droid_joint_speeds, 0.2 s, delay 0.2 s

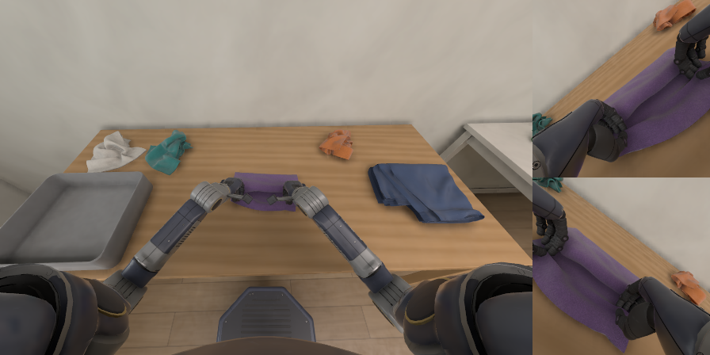R joints 51 22 -85 104 2 -70 39, 477 -82 814, 6 9 -99, 100 5 7, 3, tips 17 46 117, 21 62 122, 4 66 123, -12 69 121, -28 72 109. L joints 58 30 -88 103 15 -63 31, 489 107 815, 6 -10 -99, -98 18 -8, 2, tips 17 -46 118, 20 -61 123, 4 -66 123, -13 -68 122, -28 -70 109. Torso joints 572. Base. Head 0 52. Camera 109 0 1427, 62 0 -79, 0 -100 0

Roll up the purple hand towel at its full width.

[0.08, -0.07, -0.05, 0.00, -0.11, 0.12, 0.03, 1.00, 0.000, 0.000, 0.000, 0.001, -0.006, 0.005, 0.000, -0.010, 0.002, 0.000, -0.016, 0.000, 0.005, -0.014, 0.000, 0.08, -0.06, -0.04, 0.00, -0.08, 0.10, 0.01, 1.00, 0.000, 0.009, 0.003, 0.000, 0.000, 0.000, 0.000, 0.005, -0.001, 0.000, 0.012, 0.000, 0.000, 0.012, 0.000, 0.000, 0.000, 0.000, 0.00, 0.00, 0.00]
